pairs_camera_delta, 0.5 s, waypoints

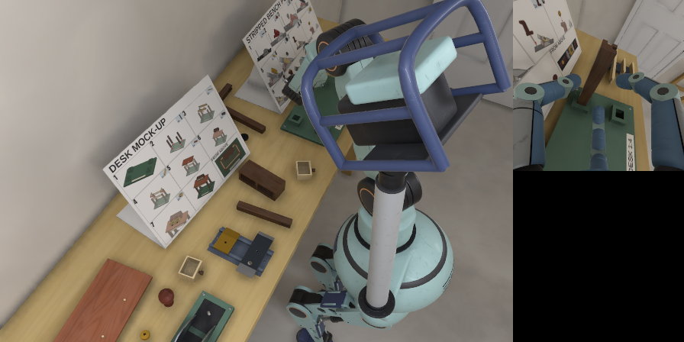R 222 -364 1541, 39 -50 78, 88 45 -15, 50, tips 0 -33 147, 28 17 147, -29 16 147. Base. Camera 1167, 1 -59 -80

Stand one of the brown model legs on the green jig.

position x=-27 y=-14 z=-15 rotation rx=-5.8 ry=-10.7 rz=+17.5 grip=-1 thumb thumb_x=+0 thumb_y=+1 thumb_z=+0 index index_x=-1 index_y=-1 index_z=+0 middle middle_x=+1 middle_y=+0 middle_z=+0 | base forward=+0 left=+0 turn_left=+0.0
